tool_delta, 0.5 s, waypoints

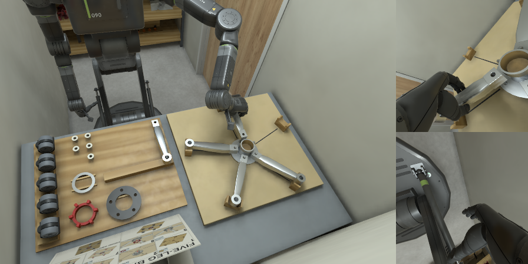R -524 1288 957, 31 54 78, -65 72 -24, 96, tips 15 -12 123, 21 106 124, 4 106 125, -12 107 122, -28 104 102. L 253 851 648, 3 96 27, -94 12 -32, 28, tips 14 -25 124, 24 -68 125, 7 -68 125, -10 -43 56, -22 -42 51. Base. Camera 1776, 9 84 54, 99 -11 0

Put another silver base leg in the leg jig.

R499501500500500500500t500500500m500500500r500500500l500500500 L502501508500500500486t503475492i499513497m498511496r500500500l500500500 B500500500
